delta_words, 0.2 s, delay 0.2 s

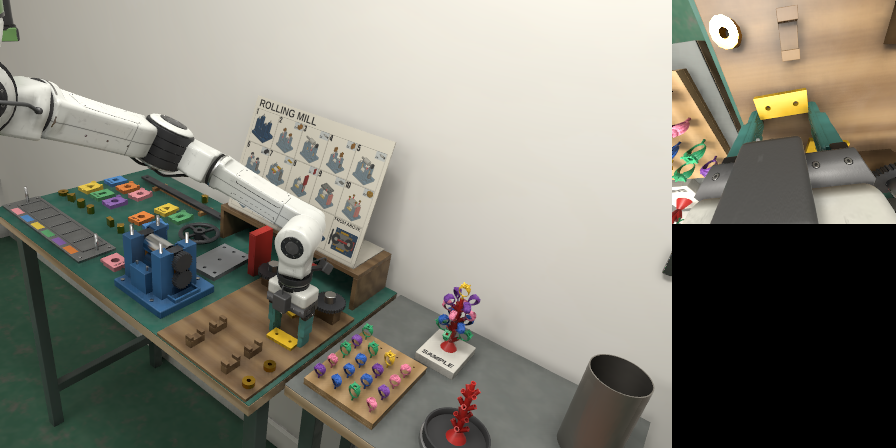R -12 720 882, 0 100 0, -83 0 56, 65. Base. Camera 741, 6 46 89, 99 -12 0

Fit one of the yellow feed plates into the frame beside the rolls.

R left 2 up 18 away 2 tipaway 0 close 10 B500500500
